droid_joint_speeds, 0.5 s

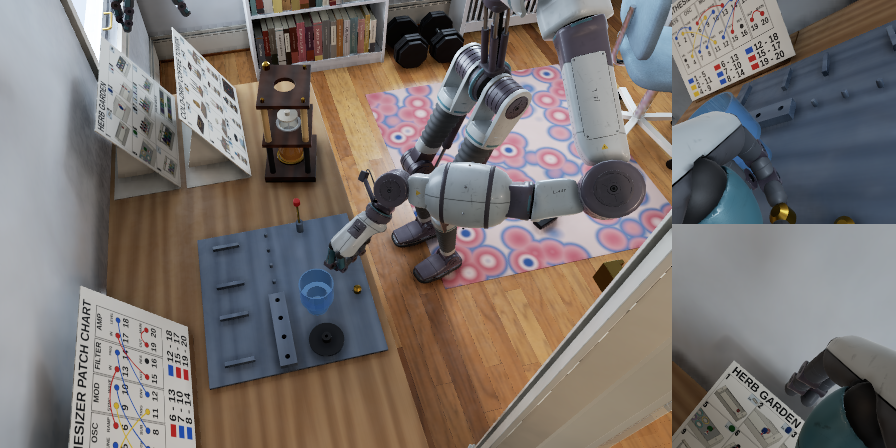R joints 93 45 -71 92 -121 78 -135, 817 -219 463, 0 0 -100, 100 0 0, 119, tips 21 -14 152, 30 130 154, 6 130 155. L joints 24 60 -43 112 14 -62 71, 572 369 40, 4 2 -100, -95 -30 -4, 3, tips 24 -40 132, 28 -74 135, 9 -54 84. Torso joints 557. Base. Camera 881 1011 1162, -24 -55 -80, -91 41 -1

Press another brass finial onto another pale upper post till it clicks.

[0.00, 0.00, 0.00, 0.00, 0.00, 0.00, 0.00, 0.00, 0.000, 0.000, 0.000, 0.000, 0.000, 0.000, 0.000, 0.000, 0.000, 0.01, 0.00, 0.00, 0.03, 0.01, -0.03, -0.01, 1.00, 0.000, 0.000, 0.000, 0.000, 0.000, 0.000, 0.000, -0.002, -0.007, 0.000, 0.000, 0.000, 0.000]
